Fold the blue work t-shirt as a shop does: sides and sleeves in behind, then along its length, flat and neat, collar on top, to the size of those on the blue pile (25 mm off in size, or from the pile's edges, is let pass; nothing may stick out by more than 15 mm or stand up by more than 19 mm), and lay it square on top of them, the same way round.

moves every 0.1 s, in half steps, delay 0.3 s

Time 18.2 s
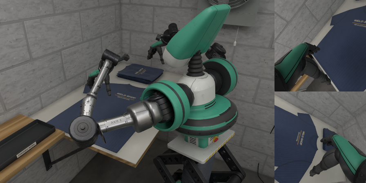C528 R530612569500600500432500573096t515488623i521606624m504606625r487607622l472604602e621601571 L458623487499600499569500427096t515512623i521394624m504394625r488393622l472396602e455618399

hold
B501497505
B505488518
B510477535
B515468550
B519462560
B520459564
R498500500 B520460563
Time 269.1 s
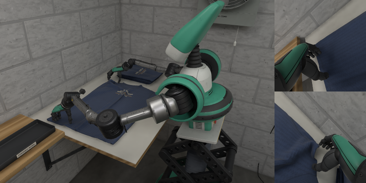C528 R456682643475597506406475522068t515505625i521588625m504588625r487589622l473587610e563642593 L398682507500600504588501453069t515495624i521411625m504412625r487411622l473412609e474631428

R500504500
hold
hold
hold
R502502500
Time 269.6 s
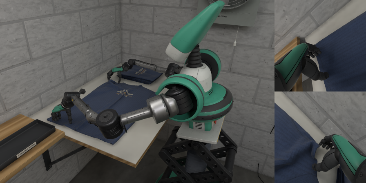C528 R456683643475597506406474522068t515505625i521588625m504588625r487589622l473587610e563642593 L398682507500600504588502453069t515495624i521411625m504412625r487411622l473412609e474631428

hold
hold
R500500500
hold
hold
hold
R500502500
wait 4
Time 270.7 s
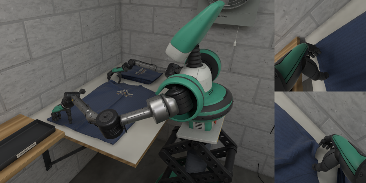C528 R456683643475597506406474522068t515505625i521588625m504588625r487589622l473587610e563642593 L398682507500600504588502453069t515495624i521411625m504412625r487411622l473412609e474631428

R502498500500500504500
R504498498502500508500t500499499
R508496498503500514500
R510492499505502520500
R512494499505502524500
R514496499503502522500
R514498499503502514500t500500501
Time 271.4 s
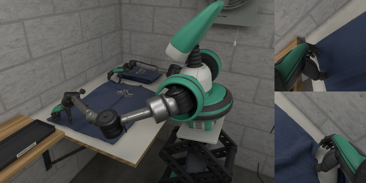C528 R457683642469595507407469521068t515505624i521588625m504588625r487589622l473587610e566645594 L398682507500600504588502453069t515495624i521411625m504412625r487411622l473412609e474631428

R514500499
R514502499500502502500
R516502499
R518502499500502500500
R520502501t500497500e525498509
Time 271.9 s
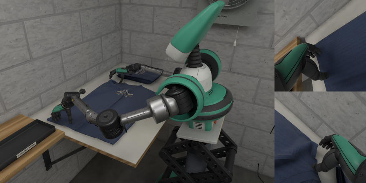C528 R460681643456589512414455522067t515506624i521588625m504588625r487589622l473587610e576650594 L398682507500600504588502453069t515495624i521411625m504412625r487411622l473412609e474631428

R520502499498502500500
R520502499t500496500
R514502499500502500500
R510502499
R506502500t500495499
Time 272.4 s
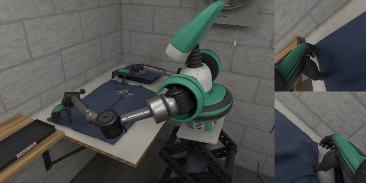C528 R464681642456589512414454524066t515507625i521588625m504588625r487589622l473587610e582651595 L398682507500600504588502453069t515495624i521411625m504412625r487411622l473412609e474631428

hold
hold
hold
hold
hold
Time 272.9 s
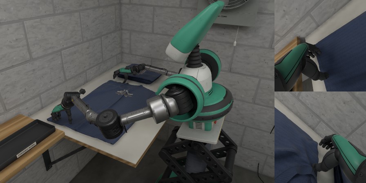C528 R467681642456589513415454524068t515505624i521588625m504588625r487589622l473587610e584651595 L398682507500600504588502453069t515495624i521411625m504412625r487411622l473412609e474631428

hold
R500504502500500496500
R498504502498498492500 L500500500
R496506500495498488500 L498502500
R496506500495498486500 L498504502
R496506500495498484500t500497500 L500504502
R496506502495496482500 L500504500
R496506502495496482500 L498502500
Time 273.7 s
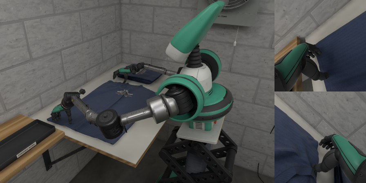C528 R466682642462592510411460524069t515505624i521588625m504588625r487589622l473588610e582650596 L397683507500600504588502453069t515495624i521411625m504412625r487411622l473412609e474631429

R496504502495498482500 L498502500
R496504502495498482500 L498502502500500498500
R494504500495496482500 L500504502
R494504500495496482500 L500504502
R496504502495498482500t500500501 L498504500
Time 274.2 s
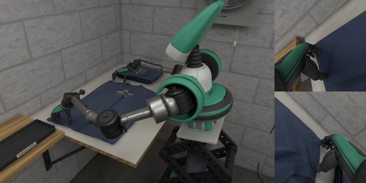C528 R466683642477597504406477524070t515503624i521588625m504588625r487589622l473588610e574645596 L397684507500600504588501453069t515495624i521411625m504412625r487411622l473412609e474632429

R496502504497498482500
R496502502497498484500t500501500 L500502500
R496500500497498488500i500499500r500499500l499502499
R498500500498498492500t500507500i500495500m500498500r500494500l499497500 L500502500
Rt500515500i499490500m500495499r500493500l499496500
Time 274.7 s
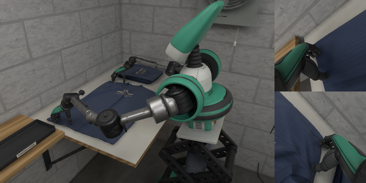C528 R465685642494600499402494521071t515503625i521588625m504588625r487589622l473588610e564639595 L397685507501600504589501453069t515495624i521411625m504412625r487411622l473412609e474632430

R500500500500500498500m500494499r500494500l499497499
R500498500t500496500i500505500m500502500r500505500l500507498
Rl500509497
hold
hold
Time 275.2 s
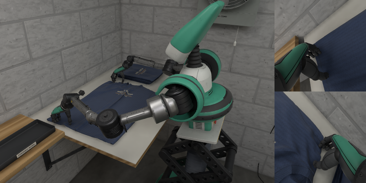C528 R465686642499600497402500520050t515516625i521579625m504584625r487582622l473582611e558636594 L397685507501600504588501453069t515495624i521411625m504412625r487411622l473412609e474632430

hold
R500500502
hold
hold
hold
L500500500
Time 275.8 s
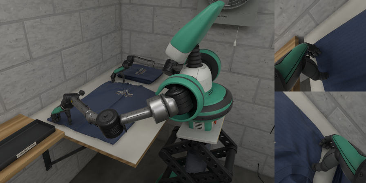C528 R465686642499600497402500520068t515505625i521588625m504588625r487589622l473591608e558636594 L397685507501600504588501453069t515495624i521411625m504412625r487411622l473412609e474632430

L500502500
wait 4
L502502500
hold
hold
hold
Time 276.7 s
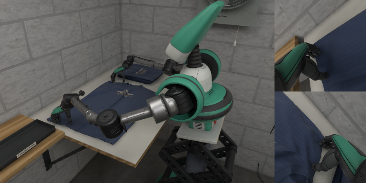C528 R465686642499600497402500520068t515505625i521588625m504588625r487589622l473591608e558636594 L397685507501600504588501453069t515495624i521411625m504412625r487411622l473412609e474632430

hold
hold
L500502500t499500500
Lm500499501
hold
Lt500499500
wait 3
L500504498m500499500
hold
hold
R500498498501498510500
R502496496503496518500
R504496494503490518500 L500504500
R502496492503484512500
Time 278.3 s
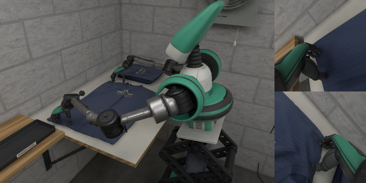C528 R465685642498600497402499520068t515505625i521588625m504588625r487589622l473591608e558636594 L397686507501600504588501453069t515495624i521411625m504411625r487411622l473412609e474633430

R497498490502482502500
R496502492502482492500
R494506494503490486500
R496508498503496482500 Lm501499500
R498504500501500488500
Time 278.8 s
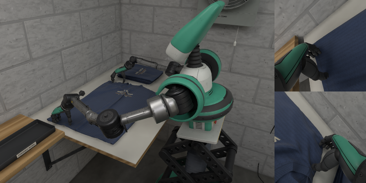C528 R465685641489599499401489508068t515505625i521588625m504588625r487589622l473591608e564640595 L397686507501600504588501453069t515495624i521411625m504411625r487411622l473412609e474633430

hold
hold
hold
hold
Ri500498500m500498500r500499500l500496501 Lt500497500i500501500m499501500r500502500l500499500
Rt500506500i500492500m500493500r500493500l500490501 Lt500492500i500507500m499507500r500507500l500505500
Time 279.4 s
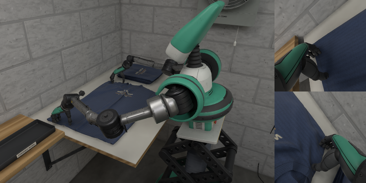C528 R464686640499600500400499505068t515505625i521588625m504588625r487589622l473591608e557635593 L397686507501600504589501453069t515495624i521411625m505411625r487411622l473412609e474633431

R500502500t500510500i500488500m500488500r500489500l500486501 Lt500487500i500512500m499512500r500512500l500510500
Rt500510500i500488500m500488500r500488500l500488500 L500502498t500487500i500512500m500512500r500512500l500510500
Rt500509500i500488500m500488500r500488500l500489500 Lt500489500i500512500m500512500r500512500l499509499
Rt500509500i500488500m500488500r500487500l500489500 Lt500490500i500512500m500512500r500512500l500510500
Rt500510500i500489500m500489500r500489500l500495500 Lt500491500i500512500m500512500r500511500l500511500
Rt500511500i500495500m500495500r500494500l500496500 Lt500490500i500506500m500505500r500505500l500505500
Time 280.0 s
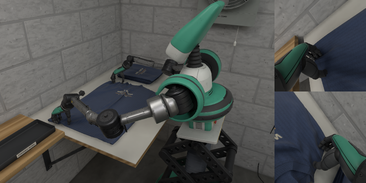C528 R464686640499600500400499505047t515514625i521576625m504576625r487577622l473576609e557635593 L397686507501600504588501453047t515484624i521423626m504423625r487423622l473422610e474633431

Rt500505498i500497499m500498499r500494500l500495500 Lt500496500i500504500m500504500r500503500l500504500
Rt501521494i499488497m500493498r500493500l500492500 Lt500496500
Rt503532487i499480493m500488496r500493500l500493500 Lt500496499i500504499m500501500r500503500l500504500
Rt503530488i499481494 Lt502481495i500511497m500504499r500506500l500506500
Rt502518493i500488496m500493498r500496499l500497500 Lt503470489i499517494m501508497r500506500l500506500
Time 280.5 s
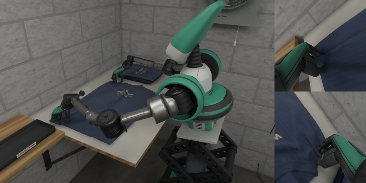C528 R464686640499600500400499505024t515526624i521564625m504565625r487563622l472565609e557635593 L397686507501600504588501453025t515474625i521435626m504435625r487435622l472433609e474633430

Rt501511496i500491497m500496499r500497499l500497500 Lt502477492i500512496m500507498
Rt501505499i500493498m500497500r500496500l500496500 Lt501490496i500507498m500504499r500503500l500503500
Rt500502500i499494499m500497500r500496500l500496500 L500500500t500496499i500504499m500501500r500503500l500502500
Rt500499501i500495500m501498501 Lt499500501i500503500m500500501r500503500l500503500
Rt499498501i500496500r500497500l500497500 Lt499502501i500502500
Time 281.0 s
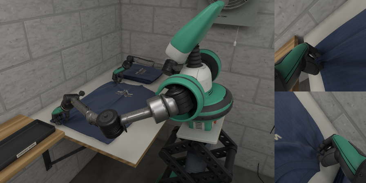C528 R464686640499600500400499505002t516540621i521557624m504557624r487556621l472558609e557635593 L397686507501600504588501453003t516460621i521443624m504441623r487442622l472440609e474633430

Rm500498500r500498500 Lt499503501r500502500l500502500
Rt499499501r500498500l500498500 Lt499502501r500502500l500502500
Ri500498500 Lt499502501i500501500
Rt500499500m500499500r500499500l500499500 Lt500502501
Rr500499500l500499500
Rr500498500l500498500 Lt500502501m500500501r500501500
Rt500501500
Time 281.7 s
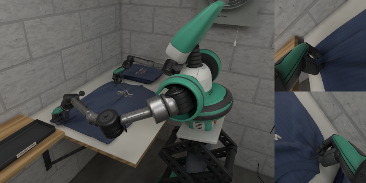C528 R464686640499600500400499505005t515534624i521555625m504555625r487550622l472552610e557635593 L397686507501600504588501453007t515464623i521443625m504441624r487446622l472444609e474633430

hold
Rt500501500 Ll500501500
Lr500501500
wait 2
Rt500507499i499496499m500498500 Lt500494498i500504499m500502499
Rt502520494i499489496m501494498 Lt502481493i499511497m500506498
Rt504533485i498482492m501490496 Lt504468485i499517493m500509496
Rt505538479i498477488m501488494r500499500l501499500 Lt505465480i498520490m501510495l500501500
Ri496477489 Lt505465480i498521490m501510496r500501500l500502500
Ri493479490m500487494 Lt504465480
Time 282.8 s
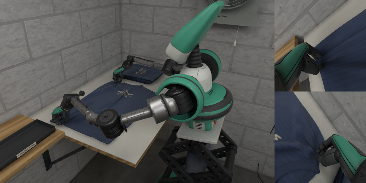C528 R464686640499600500400499505003t516536624i521554626m504554625r487548622l472550610e557635593 L397686507501600504588501453003t515462623i521445625m504443624r487448622l472446609e474633430

Rt504537479i496477489 Lt504465480m500510496r500502500
Rt505537479i497476488m501487494 Lt504464480i497523490m500510496l500501500
Rt505538479i497475488m502487494 Lr500502500l500501500
Lm501511495l500502500
Rm499486493 Lt505462479i497524489r500502500
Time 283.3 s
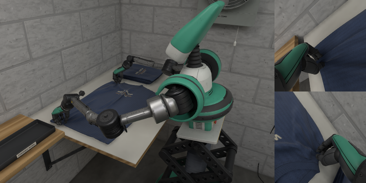C528 R464686640499600500400499505000t516538623i521553626m503553625r487547622l473549610e557635593 L397686507501600504588501453001t516461623i522445625m504445624r487449622l472447609e474633430

Ri497475488 Lm501511495
Rt505539478i496474487m500486492 Ll500501500
Lt505461478i497524488r500501500l500501500
Rm501486493 Li497525488m500512495
Ll501501500
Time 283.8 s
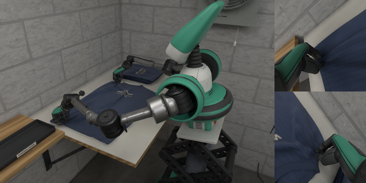C528 R464686640499600500400499505000t516538624i522553626m505552626r487547622l473549610e557635593 L397686507501600504588501453001t516461624i522446626m505446624r487452622l472449610e474633430

R500500500t504539478
R502496498 L502498498t505460477
R506488498500502500500 L506490496e497490488
R512476495500506502500 L512476493500500502500
R518464493500508504500 L516464493502500504500
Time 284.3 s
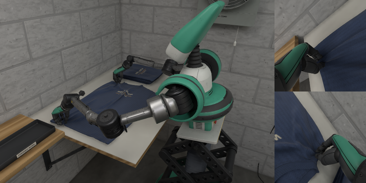C528 R464686640499600500400499505000t518538624i523553626m508551626r487547622l473549610e557635594 L397686507501600504588501453000t516462624i521446626m504447625r487453622l473451610e474633430

R521460489500506504500 L519458491502500504500
R525460488500506504500 L521458489502500504500
R525462488500508502500 L521460489
R525462488500508502500 L521462489502500502500
R525462486500508502500 L521460489
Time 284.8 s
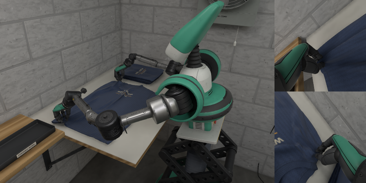C528 R468679639497600501401496510000t518538624i523553626m508551626r487547622l473549610e566638597 L400679506499600504588503453000t516462624i521446626m504447625r487453622l473451610e474630424

R527462486500508502500e539492516 L523462487500500502500
R529462486498506502500 L525462484
R529464486498506502500 L527464484502502502500
R529466486500506502500 L527464486
R527468486500506502500 L525468486
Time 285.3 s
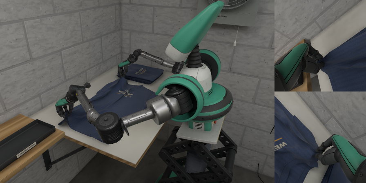C528 R474668636494600502402494517000t518538624i523553626m508551626r487547622l473549610e577639601 L406668503496600506588507454000t516462624i521446626m504447625r487453622l473451610e475627416

R523474491500506502500 L519474489500500500500
R516484493 L514484493
R508492496498502500500 L508492496500500500500
R502496500
hold
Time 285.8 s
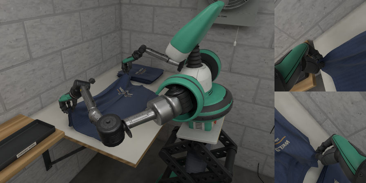C528 R482659633491600503403491523000t518538624i523553626m508552626r487547622l473549610e587637603 L412660499494600507588509453000t516462624i521446626m504447625r487453622l473451610e477625409

hold
hold
hold
L500498500
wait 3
R504494498 L504494498
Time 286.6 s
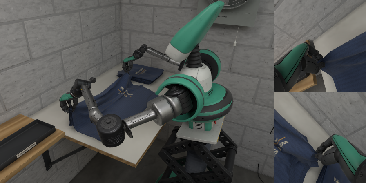C528 R483659632491600502403491524000t518538624i523553626m508552626r487547622l473549610e588637604 L413659498494600507588509453000t516462624i521446626m504447625r487453622l473451610e477624409

R510490495 L510488495
R517482491500502500500 L515480491
R523474487 L523472487
R529468484500502500500 L529466484
R533464482500504500500 L531464484500500502500e509480475
R533462484 L533462482
R533464484500504500500 L533462482
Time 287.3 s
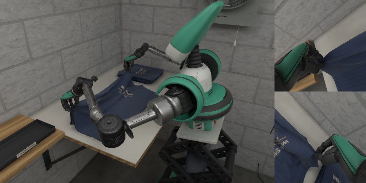C528 R486655630491600502404491525000t518538624i523553626m508552626r487547622l473549610e591635604 L416655497494600507588509453000t516462624i521446626m504447625r487453622l473451610e478623406

R535462482 L533462484
R535464480500502500500 L533464484
R535464482500504500500 L533462482502500500500
R533462482 L535462482
R535464482498502500500 L535462482
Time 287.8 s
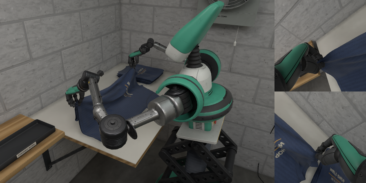C528 R495645626491600503404490528000t518538624i523553626m508552626r487547622l473549610e600631606 L425645492492599507588510453000t516462624i521446626m504447625r487453622l473451610e481618400

R535464484498504502500 L535462482500500500500
R535464484500504502500 L535464482
R535464484500502502500 L535464482500500502500
R535464482500502502500 L535464482
R535466482500502502500e559410488 L533464482502500502500
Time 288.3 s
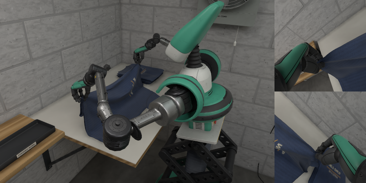C528 R504635621490599503406489531000t518538624i523553626m508552626r487547622l473549610e609624606 L434635488492599508588511454000t516462624i521446626m504447625r487453622l473451610e484615394

R533470484500502502500e563382476 L529468484
R529474486e552394471 L525472484
R521480491498502500500 L519480489500500500500
R514486495 L512486493
R506496500500502500500 L506494498500502500500
